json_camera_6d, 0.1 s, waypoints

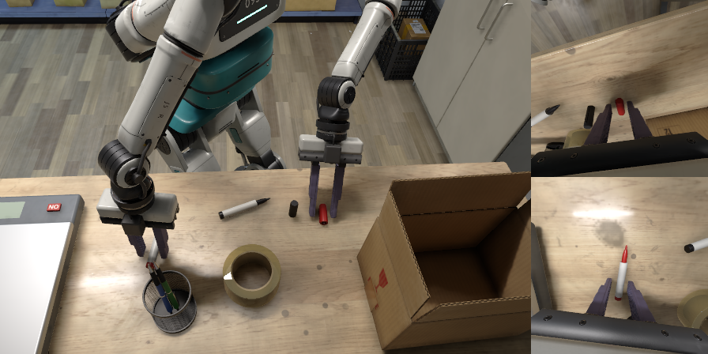R -231 149 794, -5 66 75, 100 9 -1, 36. L 128 75 866, -6 95 31, 100 6 1, 36. Camera 748, 4 -60 -80
{"right": {"position": [-0.231, 0.149, 0.794], "rotation": [0.073, -0.747, 0.660, 0.996, 0.087, -0.012], "gripper": 0.036}, "left": {"position": [0.128, 0.075, 0.866], "rotation": [0.011, -0.309, 0.951, 0.998, 0.060, 0.008], "gripper": 0.036}}

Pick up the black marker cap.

{"right": {"position": [-0.231, 0.149, 0.794], "rotation": [0.076, -0.747, 0.660, 0.996, 0.082, -0.022], "gripper": 0.036}, "left": {"position": [0.128, 0.075, 0.866], "rotation": [0.013, -0.310, 0.951, 0.998, 0.066, 0.008], "gripper": 0.036}}
